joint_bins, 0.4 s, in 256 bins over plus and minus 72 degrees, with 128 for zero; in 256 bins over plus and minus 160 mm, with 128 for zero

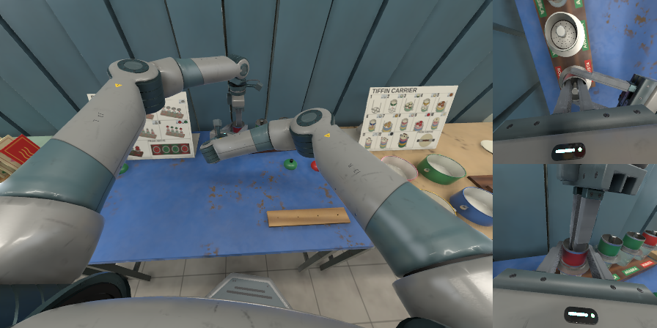R joints 84 -12 -117 73 19 -93 118, 779 121 125, 94 -23 -24, -24 -97 0, 57. L joints 96 14 -105 55 102 -82 -40, 775 119 126, 0 0 -100, -99 -17 0, 14. Torso joints 679. Base. Head 7 49. Camera 135 11 601, 65 8 -76, 12 -99 0

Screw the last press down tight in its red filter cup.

128 128 128 128 128 128 128 97 127 128 129 128 127 128 114 1 128 128 128 128 128 128
